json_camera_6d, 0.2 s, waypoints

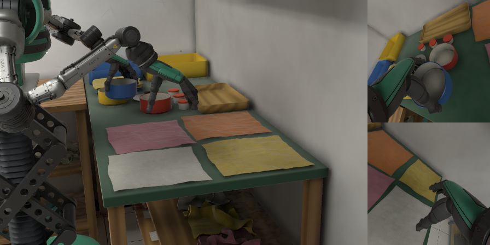R -34 -43 1306, 4 95 31, 98 -10 19, 96, tips 15 -12 123, 21 106 124, 4 106 125, -13 107 122, -28 104 102. L -230 -136 1807, 5 95 30, -70 25 -67, 96, tips 15 18 119, 22 -114 120, 4 -111 124, -13 -108 121, -28 -103 103. Base. Camera 533, -4 -95 -31
{"right": {"position": [-0.034, -0.043, 1.306], "rotation": [-0.208, -0.297, 0.932, 0.977, -0.101, 0.186], "gripper": 0.096, "thumb": [0.015, -0.012, 0.123], "index": [0.021, 0.106, 0.124], "middle": [0.004, 0.106, 0.125], "ring": [-0.013, 0.107, 0.122], "little": [-0.028, 0.104, 0.102]}, "left": {"position": [-0.230, -0.136, 1.807], "rotation": [0.717, 0.178, -0.674, -0.696, 0.247, -0.674], "gripper": 0.096, "thumb": [0.015, 0.018, 0.119], "index": [0.022, -0.114, 0.120], "middle": [0.004, -0.111, 0.124], "ring": [-0.013, -0.108, 0.121], "little": [-0.028, -0.103, 0.103]}, "base": [0.000, 0.000, 0.000]}

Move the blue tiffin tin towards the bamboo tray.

{"right": {"position": [-0.034, -0.043, 1.306], "rotation": [-0.208, -0.297, 0.932, 0.977, -0.101, 0.186], "gripper": 0.096, "thumb": [0.015, -0.012, 0.123], "index": [0.021, 0.106, 0.124], "middle": [0.004, 0.106, 0.125], "ring": [-0.013, 0.107, 0.122], "little": [-0.028, 0.104, 0.102]}, "left": {"position": [-0.207, -0.156, 1.830], "rotation": [0.698, 0.184, -0.692, -0.714, 0.242, -0.657], "gripper": 0.096, "thumb": [0.012, 0.010, 0.121], "index": [0.020, -0.102, 0.124], "middle": [0.005, -0.104, 0.125], "ring": [-0.012, -0.104, 0.122], "little": [-0.028, -0.103, 0.103]}, "base": [0.000, 0.000, 0.000]}
